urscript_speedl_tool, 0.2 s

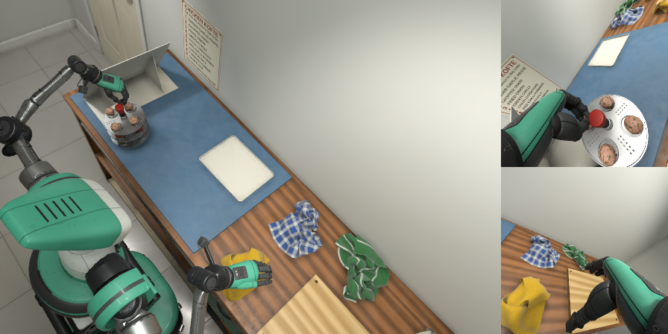R 133 1050 247, 23 97 6, 93 -24 28, 96, tips 15 -12 123, 21 106 124, 4 106 125, -13 107 122, -28 104 102. L -400 1129 949, 3 100 0, -98 3 -17, 0, tips 16 -49 121, 23 -61 124, 7 -53 124, -10 -43 56, -22 -42 51. Base. Camera 1354, 11 85 51, 99 -13 0

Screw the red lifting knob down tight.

speedl(in_tool([0.000, 0.000, 0.000, 0.00, 0.00, 0.00]), a=5) # right
rq_move(0) # right
set_thumb([0.000, 0.000, 0.000]) # right
set_index([0.000, 0.000, 0.000]) # right
set_middle([0.000, 0.000, 0.000]) # right
set_ring([0.000, 0.000, 0.000]) # right
set_little([0.000, 0.000, 0.000]) # right
speedl(in_tool([0.003, 0.000, 0.002, -0.02, -0.02, -0.38]), a=5) # left
rq_move(255) # left
set_thumb([-0.002, 0.046, 0.012]) # left
set_index([0.005, -0.025, 0.002]) # left
set_middle([0.001, -0.033, 0.007]) # left
set_ring([0.002, 0.004, 0.008]) # left
set_little([0.000, 0.000, 0.000]) # left
set_base([0.000, 0.000, 0.00])
